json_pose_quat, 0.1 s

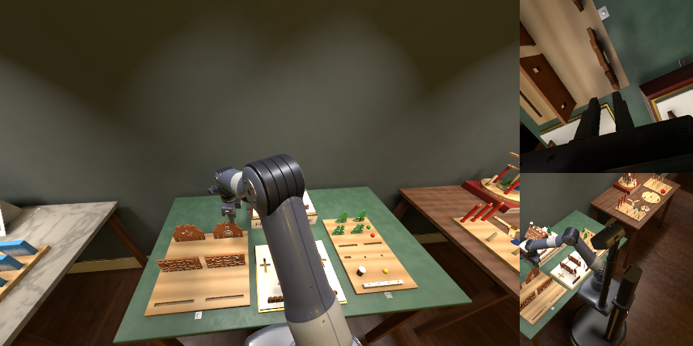R 538 209 177, 0 -1 -100, 98 -18 0, 20. Base. Camera 28 145 782, 81 -9 -59, -11 -99 0
{"arm": {"position": [0.538, 0.209, 0.177], "rotation": [0.003, 0.769, 0.639, -0.004], "gripper": 0.020}, "base": [0.000, 0.000, 0.000]}

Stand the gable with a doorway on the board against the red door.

{"arm": {"position": [0.552, 0.239, 0.168], "rotation": [0.000, 0.726, 0.688, -0.001]}}
